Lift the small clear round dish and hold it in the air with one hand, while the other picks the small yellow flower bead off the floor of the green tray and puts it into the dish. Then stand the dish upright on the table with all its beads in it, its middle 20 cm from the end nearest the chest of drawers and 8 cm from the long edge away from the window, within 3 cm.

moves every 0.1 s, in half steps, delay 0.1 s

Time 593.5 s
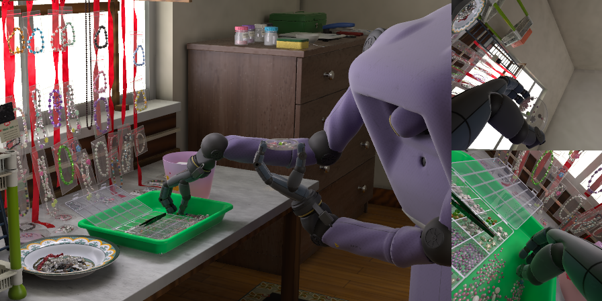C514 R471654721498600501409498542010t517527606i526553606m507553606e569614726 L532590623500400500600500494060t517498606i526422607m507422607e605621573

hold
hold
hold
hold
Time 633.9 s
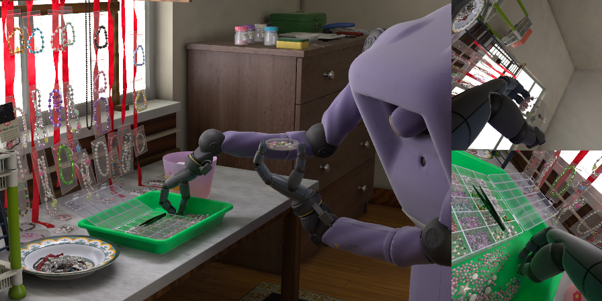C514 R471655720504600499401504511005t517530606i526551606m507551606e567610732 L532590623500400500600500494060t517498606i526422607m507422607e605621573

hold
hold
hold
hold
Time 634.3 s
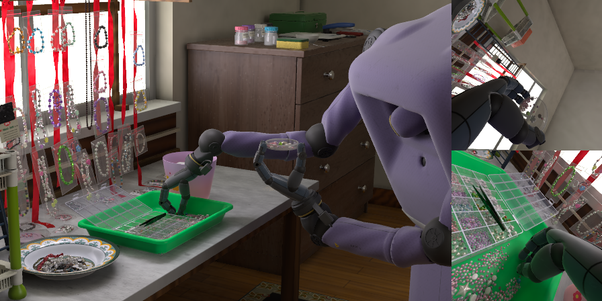C514 R471654720504600499401504511005t517530606i526551606m507551606e567610732 L532590623500400500600500494060t517498606i526422607m507422607e605621573

hold
hold
hold
hold
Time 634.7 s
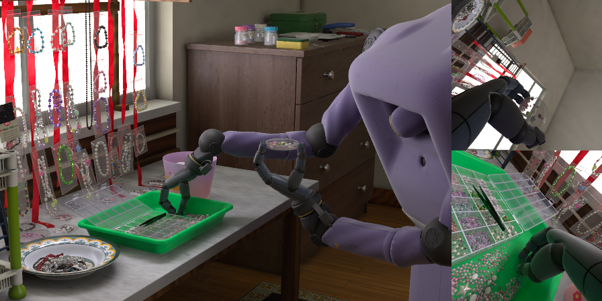C514 R471654720504600499401504511005t517530606i526551606m507551606e567610732 L532590623500400500600500494060t517498606i526422607m507422607e605621573

hold
hold
hold
hold
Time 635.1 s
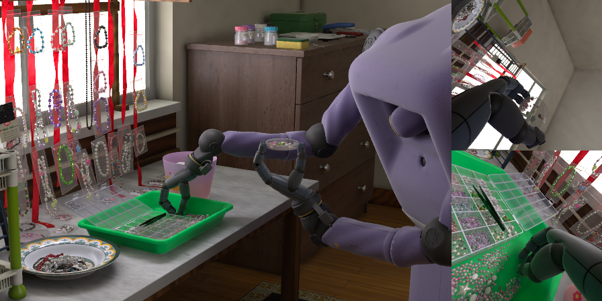C514 R471654720504600499401504511005t517530606i526551606m507551606e567610732 L532590623500400500600500494060t517498606i526422607m507422607e605621573

hold
hold
hold
hold
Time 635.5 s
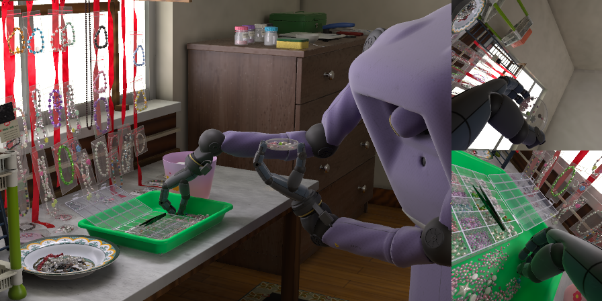C514 R471654720504600499401504511005t517530606i526551606m507551606e567610732 L532590623500400500600500494060t517498606i526422607m507422607e605621573

hold
hold
hold
hold
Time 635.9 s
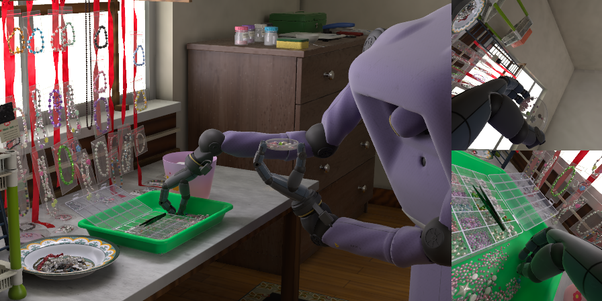C514 R471654720504600499401504511005t517530606i526551606m507551606e567610732 L532590623500400500600500494060t517498606i526422607m507422607e605621573

hold
hold
hold
hold
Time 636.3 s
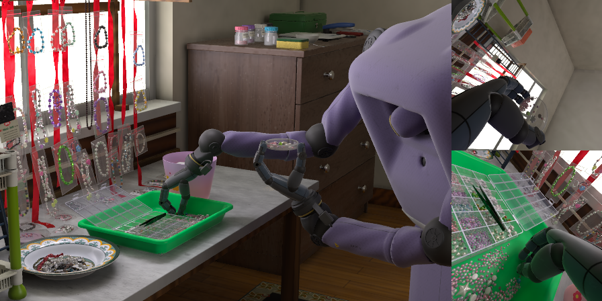C514 R471655720504600499401504511005t517530606i526551606m507551606e567610732 L532590623500400500600500494060t517498606i526422607m507422607e605621573

hold
Lt499489500
hold
hold
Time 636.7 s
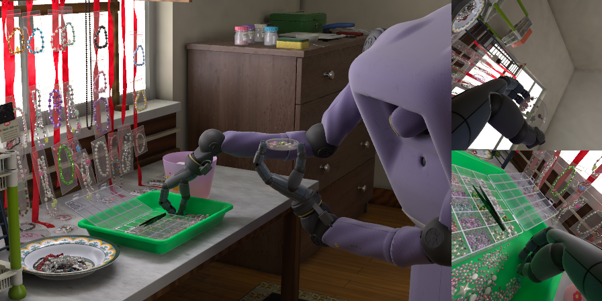C514 R471654720504600499401504511005t517530606i526551606m507551606e567610732 L532590623500400500600500494060t517498606i526422607m507422607e605621573

hold
hold
hold
hold
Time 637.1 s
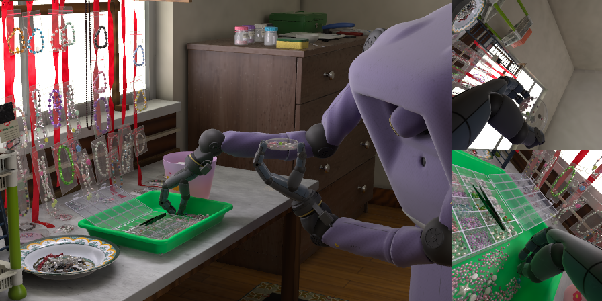C514 R471655720504600499401504511005t517530606i526551606m507551606e567610732 L532590623500400500600500494060t516497606i526422607m507422607e605621573

hold
hold
Lt501490500
hold
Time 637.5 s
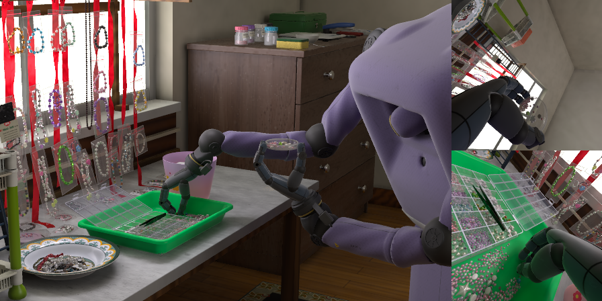C514 R471654720504600499401504511005t517530606i526551606m507551606e567610732 L532590623500400500600500494060t516497606i526422607m507422607e605621573

hold
hold
R501502502
hold
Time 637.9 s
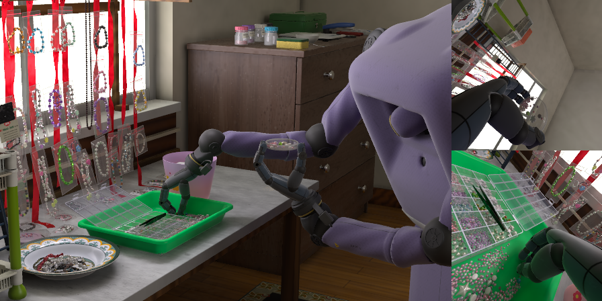C514 R471655720504600499401504511005t517530606i526551606m507551606e567610732 L532590623500400500600500494060t517498606i526422607m507422607e605621573

hold
R502500499
hold
Rm500501501
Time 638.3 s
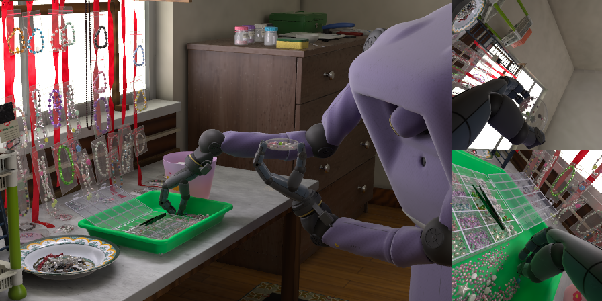C514 R471655721504600499401504511005t517530606i526550606m507550606e567610732 L532590623500400500600500494060t517498606i526422607m507422607e605621573

hold
hold
hold
hold
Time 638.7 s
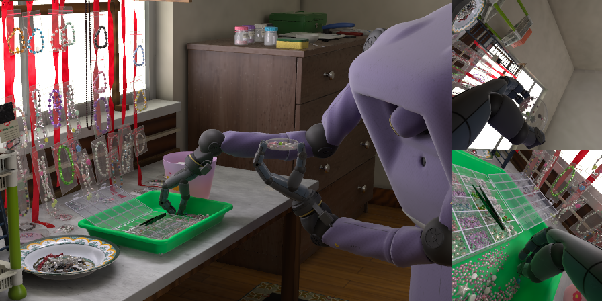C514 R471655721504600499401504511005t517530606i526551606m507551606e567610732 L532590623500400500600500494060t517498606i526422607m507422607e605621573

hold
hold
hold
hold
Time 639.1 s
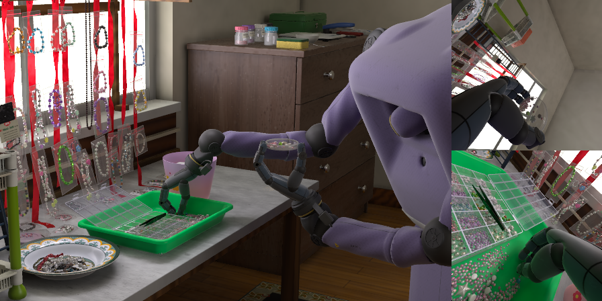C514 R471655721504600499401504511005t517530606i526551606m507551606e567610732 L532590623500400500600500494060t517498606i526422607m507422607e605621573

hold
hold
hold
Rm500501501
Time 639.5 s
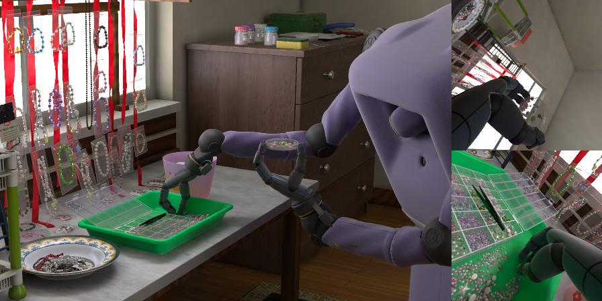C514 R471655721504600499401504511005t517530606i526551606m507551606e567610732 L532590623500400500600500494060t517498606i526422607m507422607e605621573

hold
hold
hold
Lt502489501
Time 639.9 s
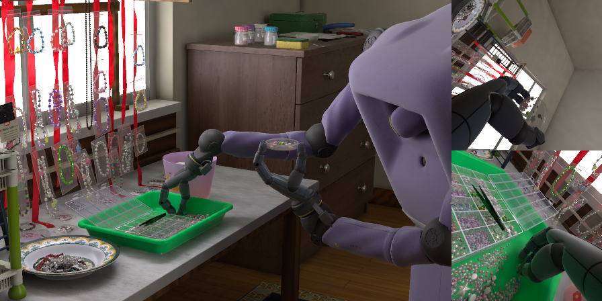C514 R471655721504600499401504511005t517530606i526551606m507551607e567610732 L532590623500400500600500494060t517498606i526422607m507422607e605621573

hold
hold
hold
hold
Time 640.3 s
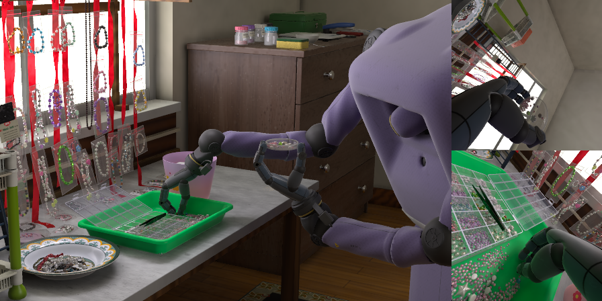C514 R471655721504600499401504511005t517530606i526551607m507551607e567610732 L532590623500400500600500494060t518498606i526422607m507422607e605621573

Rm500502501 Lt499489500
hold
hold
hold
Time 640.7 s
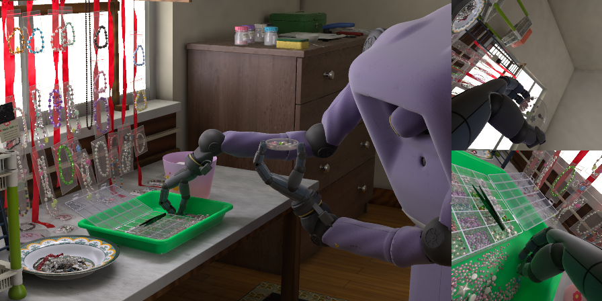C514 R471655721504600499401504511005t517530606i526551607m507551607e567610732 L532590623500400500600500494060t517497606i526422607m507422607e605621573

hold
hold
hold
hold
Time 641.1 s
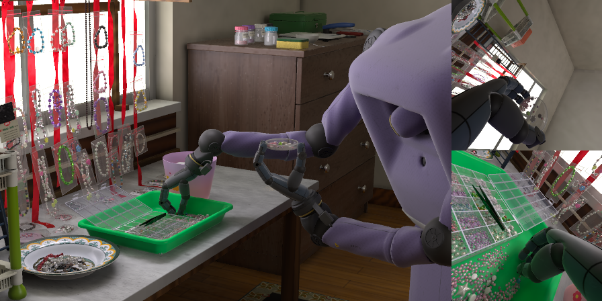C514 R471655721504600499401504511005t517530606i526551607m507551607e567610732 L532590623500400500600500494060t517497606i526422607m507422607e605621573

hold
hold
hold
hold
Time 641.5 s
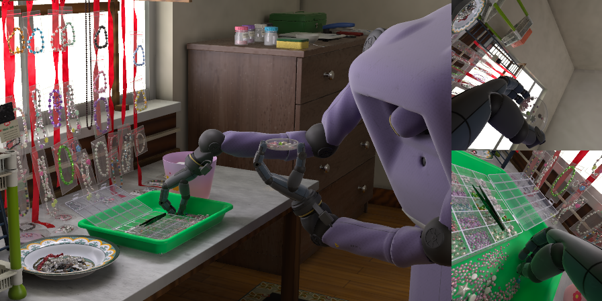C514 R471655721504600499401504511005t517530606i526551607m507551607e567610732 L532590623500400500600500494060t517497606i526422607m507422607e605621573

hold
hold
hold
Rt500506499i500495500m500496500
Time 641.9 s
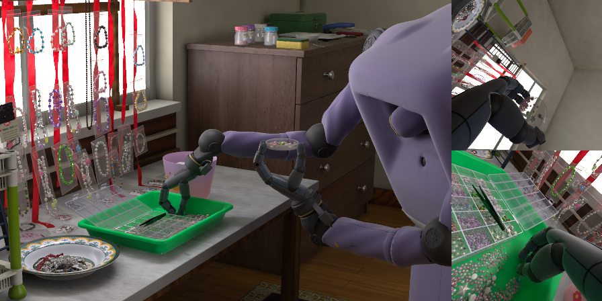C514 R471655721504600499401504511005t517530606i526551607m507551607e567610732 L532590623500400500600500494060t517497606i526422607m507422607e605621573

Rt500506500m500495500
Ri500495500m500495500
Rt500501500i500499500m500499500
Rt500502499i500499499m500499499
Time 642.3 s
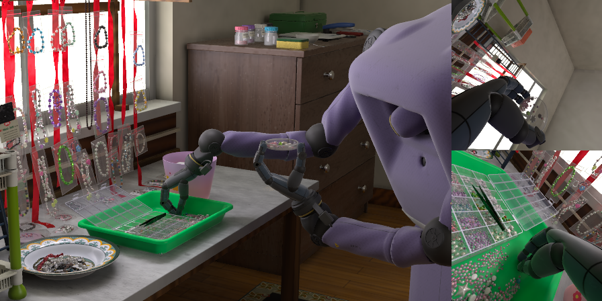C514 R471654721504600499401504511000t517534606i526547607m507547607e567610732 L532590623500400500600500494060t517497606i526422607m507422607e605621573

Ri500498499m500498499
hold
hold
hold
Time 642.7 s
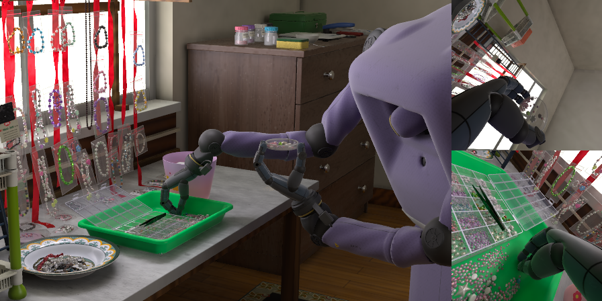C514 R471655721504600499401504511000t517534606i526546606m507546606e567610732 L532590623500400500600500494060t517497606i526422607m507422607e605621573

hold
hold
hold
hold
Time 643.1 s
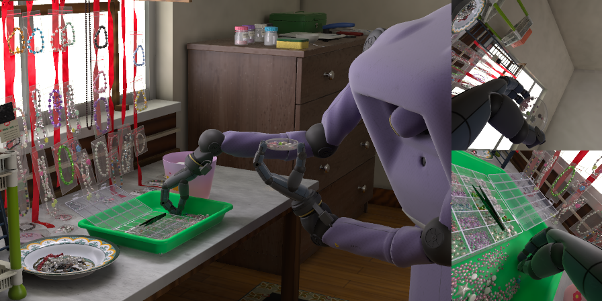C514 R471655721504600499401504511000t517534606i526546606m507546606e567610732 L532590623500400500600500494060t517497606i526422607m507422607e605621573

hold
hold
hold
hold
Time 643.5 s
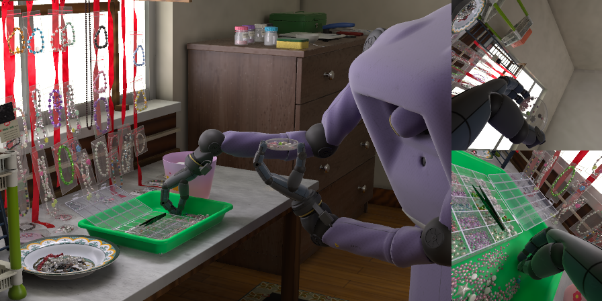C514 R471655721504600499401504511000t517534606i526546606m507546606e567610732 L532590623500400500600500494060t517497606i526422607m507422607e605621573

hold
hold
hold
hold
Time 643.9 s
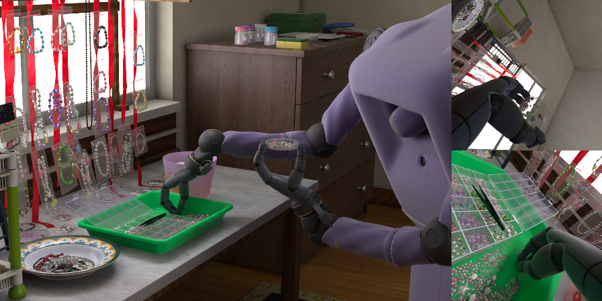C514 R471655721504600499401504511000t517534606i526546606m507546606e567610732 L532590623500400500600500494060t517497606i526422607m507422607e605621573

R502498499
R502492499
R502482499
R503474500
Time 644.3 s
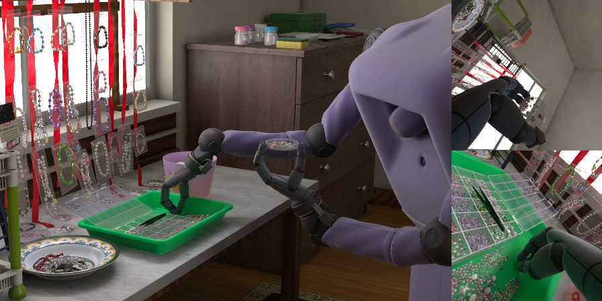C514 R471654720504600499401504511000t517534606i526545606m507545606e567610732 L532590623500400500600500494060t517497606i526422607m507422607e605621573

R503466500
R500462500
R500464500
R502470499
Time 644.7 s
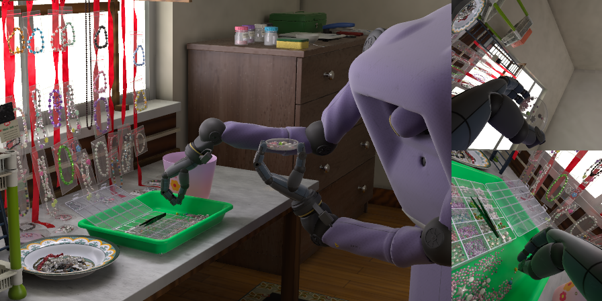C514 R471646721504600499401504511000t517535606i526545606m507545606e567609734 L532590623500400500600500494060t517497606i526422607m507422607e605621573

R502484499
R502494499
hold
hold
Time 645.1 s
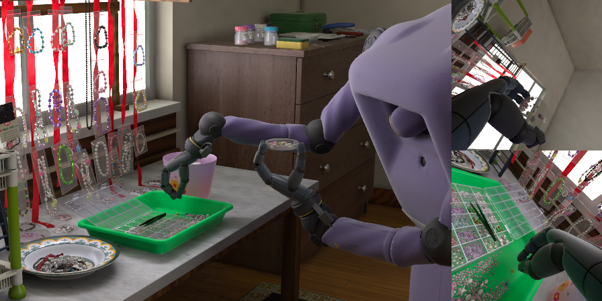C514 R471643720504600499401504511000t517535606i526545606m507545606e566608735 L532590623500400500600500494060t517497606i526422607m507422607e605621573

hold
hold
hold
hold
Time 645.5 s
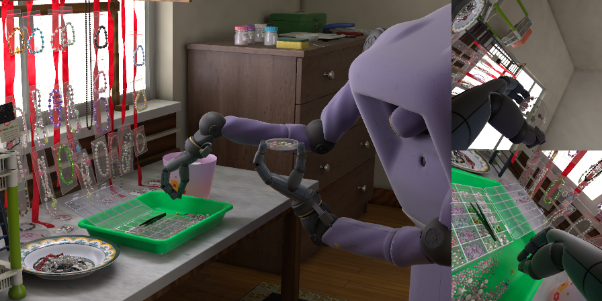C514 R471643721504600499401504511000t517535606i526545606m507545606e566608735 L532590623500400500600500494060t517497606i526422607m507422607e605621573

hold
hold
hold
hold
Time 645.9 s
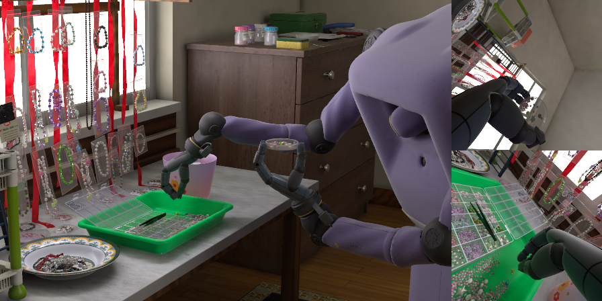C514 R471643721504600499401504511000t517535606i526545606m507545606e566608735 L532590623500400500600500494060t517497606i526422607m507422607e605621573

hold
hold
Lt499490500
hold
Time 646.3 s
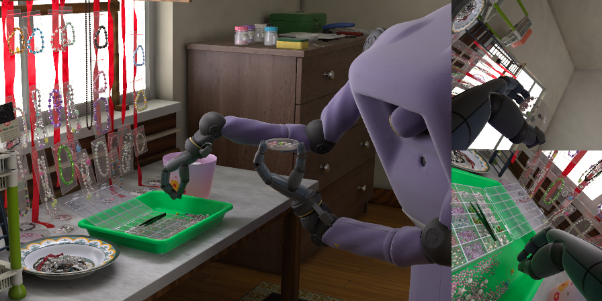C514 R471643721504600499401504511000t517535606i526545606m507545606e566608735 L532590623500400500600500494060t517497606i526422607m507422607e605621573

hold
hold
hold
hold
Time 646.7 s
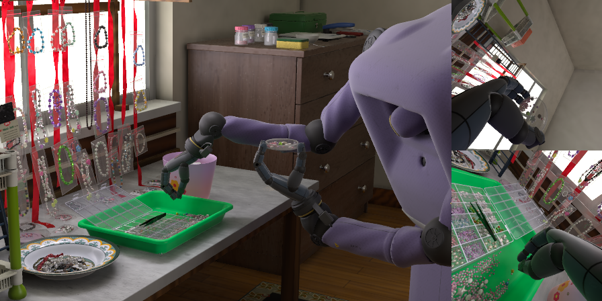C514 R471643721504600499401504511000t517535606i526545606m507545606e566608735 L532590623500400500600500494060t516498606i526422607m507422607e605621573

hold
hold
hold
hold
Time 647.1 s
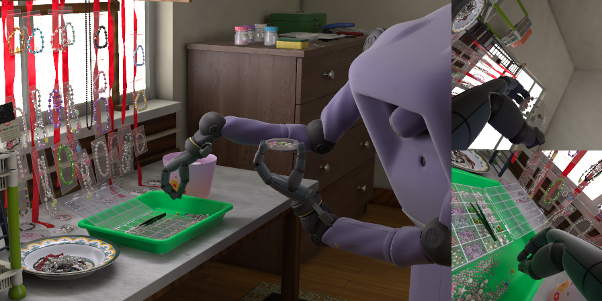C514 R471643721504600499401504511000t517535606i526545606m507545606e566608735 L532590623500400500600500494060t516498606i526422607m507422607e605621573

hold
hold
hold
hold
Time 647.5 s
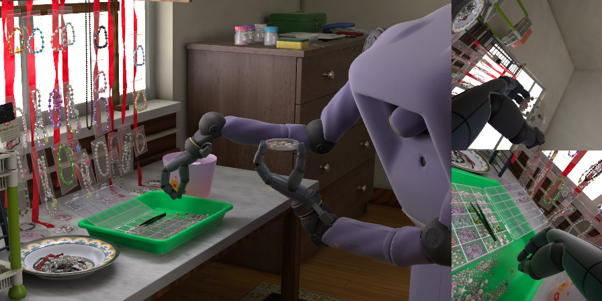C514 R471643721504600499401504511000t517535606i526545606m507545606e566608735 L532590623500400500600500494060t516498606i526422607m507422607e605621573

hold
hold
hold
hold
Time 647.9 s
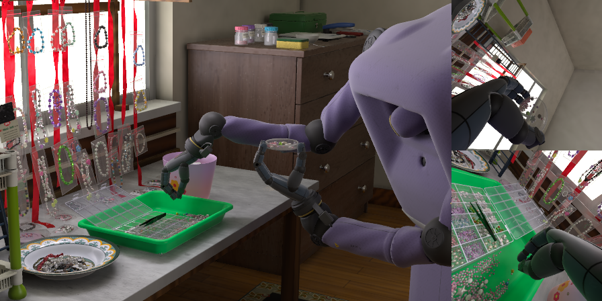C514 R471643721504600499401504511000t517535606i526545606m507545606e566608735 L532590623500400500600500494060t516498606i526422607m507422607e605621573

Lt501489500
hold
hold
hold
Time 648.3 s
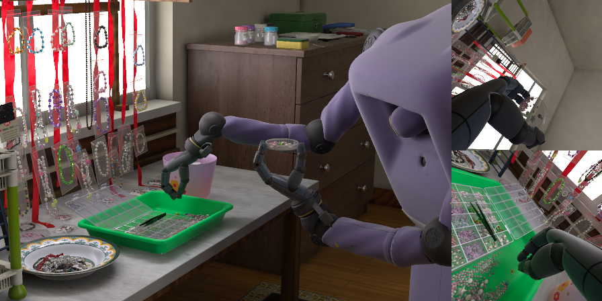C514 R471643721504600499401504511000t517535606i526545606m507545606e566608735 L532590623500400500600500494060t517497606i526422607m507422607e605621573

hold
hold
hold
hold
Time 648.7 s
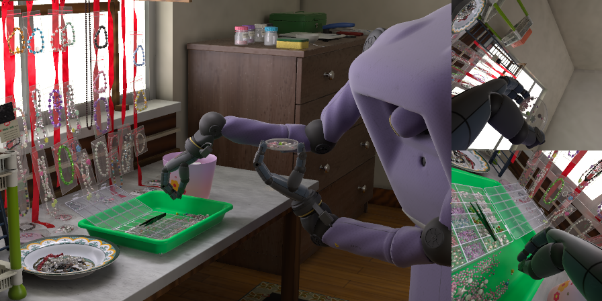C514 R471643721504600499401504511000t517535606i526545606m507545606e566608735 L532590623500400500600500494060t517497606i526422607m507422607e605621573

Ri500500501m500500501
Rt499495501i500507502m500507502
Rt499482503i500517504m500522504
Rt499466501i500536502m500534502
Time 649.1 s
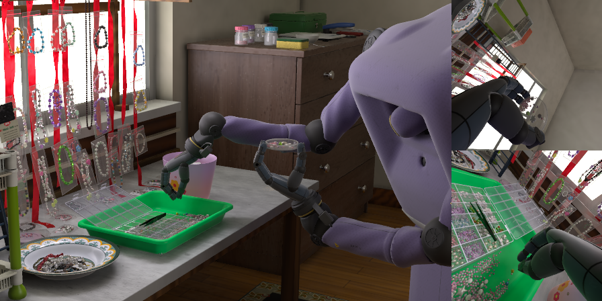C514 R471643721504600499401504511000t517533606i526549608m507549608e566608735 L532590623500400500600500494060t517497606i526422607m507422607e605621573

Rt501463499i500537499m500535500
Rt501473497
Rt500482496i500516496m500513497
Ri500508498m500508498
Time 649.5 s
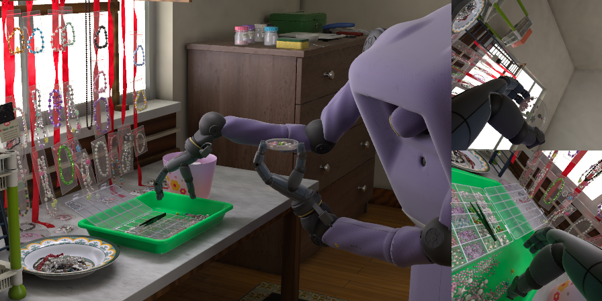C514 R471643721504600499401504511070t517498607i526584609m507584609e566608735 L532590623500400500600500494060t517497606i526422607m507422607e605621573

hold
hold
hold
hold
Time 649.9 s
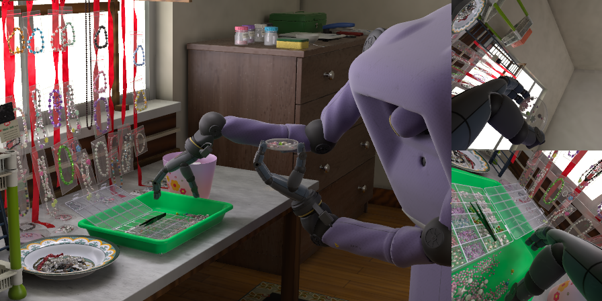C514 R471643721504600499401504511082t516489604i526592607m507592607e566608735 L532590623500400500600500494060t517497606i526422607m507422607e605621573

hold
hold
hold
hold
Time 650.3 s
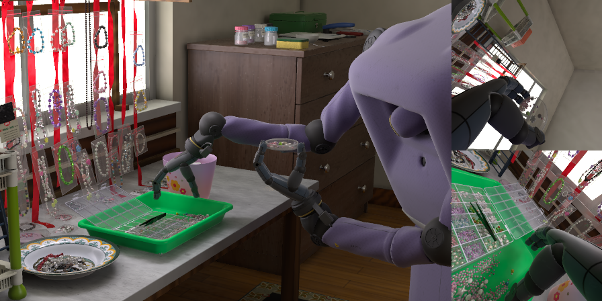C514 R471643721504600499401504511082t516489604i526592607m507592607e566608735 L532590623500400500600500494060t517497606i526422607m507422607e605621573

hold
hold
hold
hold
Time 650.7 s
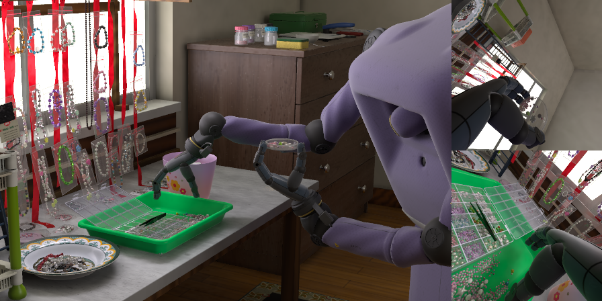C514 R471643721504600499401504511082t516489604i526592607m507592607e566608735 L532590623500400500600500494060t517497606i526422607m507422607e605621573

hold
hold
hold
hold
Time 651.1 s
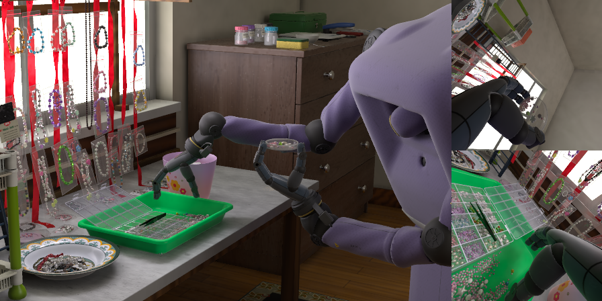C514 R471643721504600499401504511082t516489604i526592607m507592607e566608735 L532590623500400500600500494060t517497606i526422607m507422607e605621573

hold
hold
hold
hold
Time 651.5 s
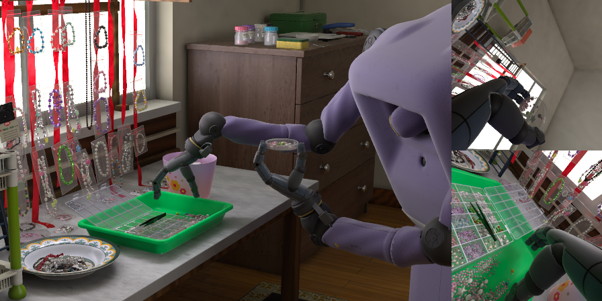C514 R471643721504600499401504511082t516489604i526592607m507592607e566608735 L532590623500400500600500494060t517497606i526422607m507422607e605621573

hold
hold
hold
hold
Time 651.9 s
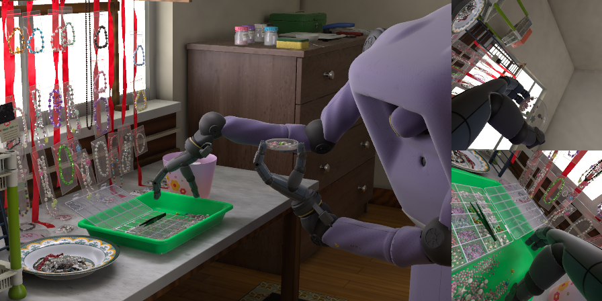C514 R471643721504600499401504511082t516489604i526592607m507592607e566608735 L532590623500400500600500494060t517497606i526422607m507422607e605621573

Rt500507502i500495500m500495500
Rt500517502i500488500m500488500
hold
Rt500512500i500489499m500489499
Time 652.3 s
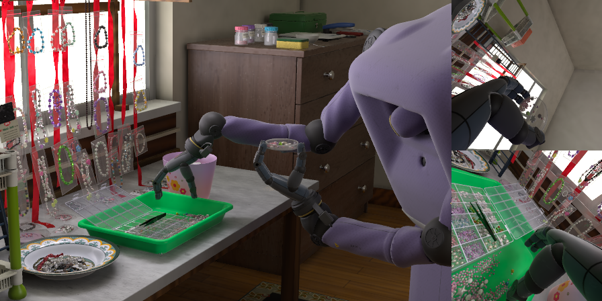C514 R471643721504600499401504511070t516499606i526585607m507585607e566608735 L532590623500400500600500494060t517497606i526422607m507422607e605621573

Rt500509500i500489500m500489500
Rt500512500i500488500m500488500
Rt500512500i500488500m500488500
Rt500504500i500488500m500488500
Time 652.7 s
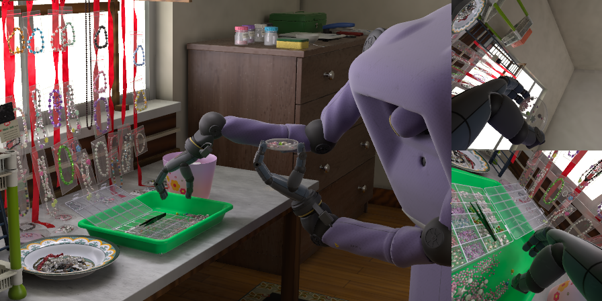C514 R471643721504600499401504511043t516512606i526571607m507571607e566608735 L532590623500400500600500494060t517497606i526422607m507422607e605621573

Rt500502500i500495500m500495500
Rt500502500i500495500m500495500
hold
Rt501502499i500497499
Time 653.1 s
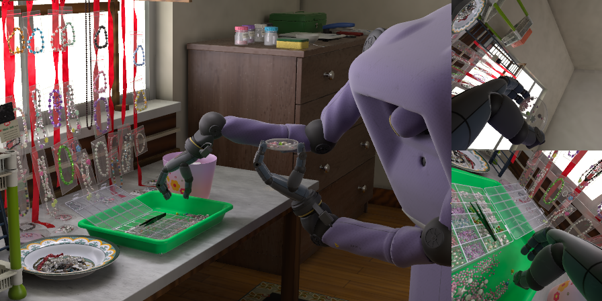C514 R471643721504600499401504511030t516517606i526563607m507563607e566608735 L532590623500400500600500494060t517497606i526422607m507422607e605621573

Rt501509498i500493498m500496499
Rt500509500i500495500m500495500
Rt500509500
Rt500502501i500496501m500496501
